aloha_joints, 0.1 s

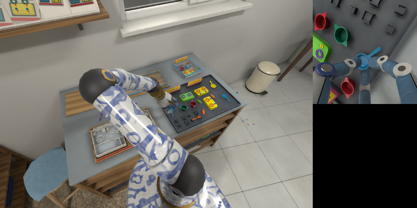R joints -33 55 -55 118 34 28 -123, 436 -191 67, -7 -45 -89, 8 89 -46, 14, tips 0 -15 147, 13 8 147, -13 8 147. Torso joints 514. Base. Camera 7 118 781, 55 -27 -79, -44 -90 0
[-0.575, 0.964, -0.968, 2.060, 0.599, 0.488, -2.142, 0.10, 0.000, -0.015, 0.147, 0.013, 0.008, 0.147, -0.013, 0.008, 0.147, 0.514, 0.000, 0.000, 0.000]

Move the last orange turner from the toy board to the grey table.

[-0.429, 0.880, -0.919, 2.167, 0.583, 0.339, -2.273, 0.10, 0.000, -0.015, 0.147, 0.013, 0.007, 0.147, -0.013, 0.008, 0.147, 0.514, 0.000, 0.000, 0.000]
